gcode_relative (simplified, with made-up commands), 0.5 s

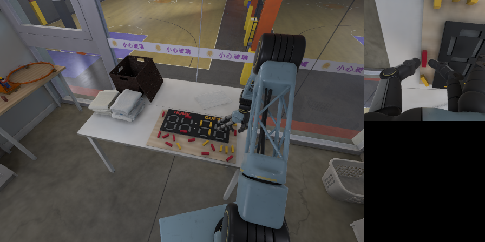R 674 -321 52, 0 0 -100, 39 92 0, 19, tips 0 -22 176, 30 124 158, 0 20 178, -30 125 157. Camera 19 187 929, 67 -13 -73, -19 -98 0

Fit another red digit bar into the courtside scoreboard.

G91 G1 X-0.1 Y-0.3 Z-14.9
